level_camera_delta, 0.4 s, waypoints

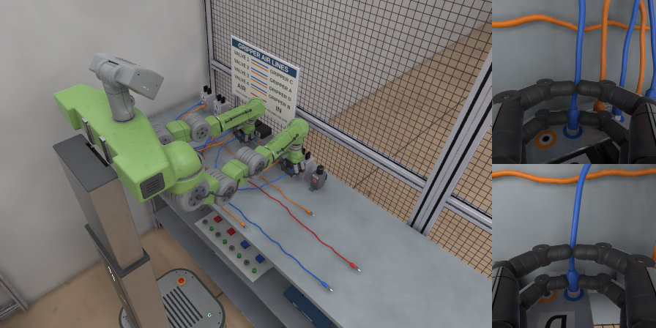R 211 1176 1212, -4 100 -3, -65 0 76, 0, tips 19 -8 131, 18 7 130, -18 10 129, -18 -13 129. L -22 1175 1469, -29 92 27, -62 -40 68, 0, tips 19 9 130, 18 -6 129, -18 -12 129, -18 11 129. Base. Camera 1217, 0 68 73, 100 -1 0

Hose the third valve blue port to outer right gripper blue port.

R499501498500500499500t500521482i500469472m500471476r500531476 L498501498500500499500t499479483i500530474m500528477r500471477 B501500500
